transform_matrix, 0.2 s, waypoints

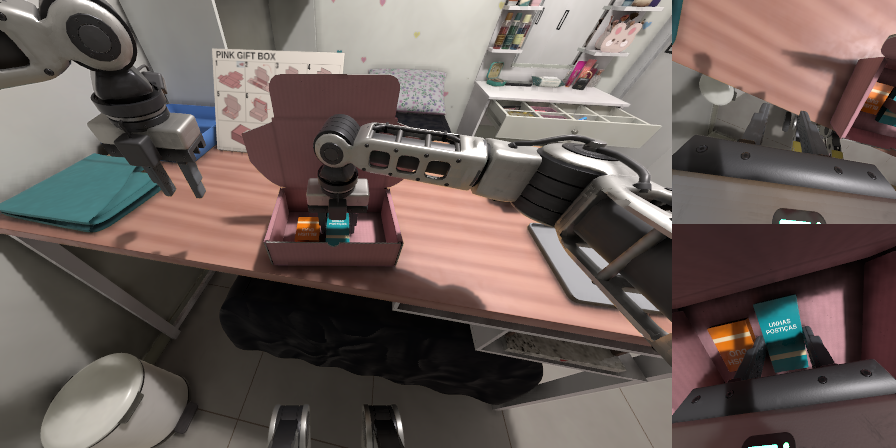R 463 -5 22, 10 -1 -100, -2 -100 0, 51. L 430 260 153, 9 8 -99, 0 -100 -8, 40. Base. Head 0 46. Camera 120 0 384, 70 0 -72, 0 -100 0
right matrix: 0.995 -0.019 0.096 0.463 -0.018 -1.000 -0.006 -0.005 0.096 0.004 -0.995 0.022; gripper: 0.051
left matrix: 0.996 -0.003 0.086 0.430 -0.010 -0.996 0.084 0.260 0.086 -0.085 -0.993 0.153; gripper: 0.040
base: 0.000 0.000 0.000
head: -0.001 0.800

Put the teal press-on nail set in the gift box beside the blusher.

right matrix: 0.996 -0.009 0.087 0.463 -0.009 -1.000 -0.004 -0.005 0.087 0.003 -0.996 0.019; gripper: 0.057
left matrix: 0.996 -0.003 0.085 0.431 -0.010 -0.996 0.084 0.260 0.085 -0.085 -0.993 0.152
head: 0.003 0.799
